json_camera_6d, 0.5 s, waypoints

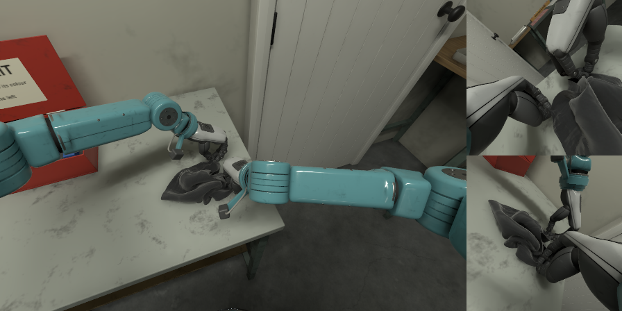R 3 84 594, -2 59 81, -39 -75 54, 0, tips 17 43 121, 22 56 124, 4 54 123. L -56 6 655, -2 63 78, -91 31 -28, 0, tips 16 -43 122, 21 -56 124, 4 -53 123. Base. Head 0 52. Camera 1352, 0 -62 -78
{"right": {"position": [0.003, 0.084, 0.594], "rotation": [-0.921, 0.307, -0.240, -0.390, -0.750, 0.535], "gripper": 0.000, "thumb": [0.017, 0.043, 0.121], "index": [0.022, 0.056, 0.124], "middle": [0.004, 0.054, 0.123]}, "left": {"position": [-0.056, 0.006, 0.655], "rotation": [0.420, 0.712, -0.563, -0.907, 0.314, -0.280], "gripper": 0.000, "thumb": [0.016, -0.043, 0.122], "index": [0.021, -0.056, 0.124], "middle": [0.004, -0.053, 0.123]}, "base": [0.000, 0.000, 0.000], "head": [-0.001, 0.902]}

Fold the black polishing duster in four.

{"right": {"position": [0.006, 0.079, 0.583], "rotation": [-0.916, 0.317, -0.246, -0.401, -0.734, 0.548], "gripper": 0.000, "thumb": [0.017, 0.054, 0.118], "index": [0.021, 0.046, 0.121], "middle": [0.004, 0.051, 0.123]}, "left": {"position": [-0.058, -0.003, 0.646], "rotation": [0.433, 0.708, -0.558, -0.901, 0.335, -0.275], "gripper": 0.001, "thumb": [0.017, -0.054, 0.118], "index": [0.020, -0.046, 0.121], "middle": [0.004, -0.052, 0.122]}, "base": [0.000, 0.000, 0.000], "head": [0.000, 0.902]}
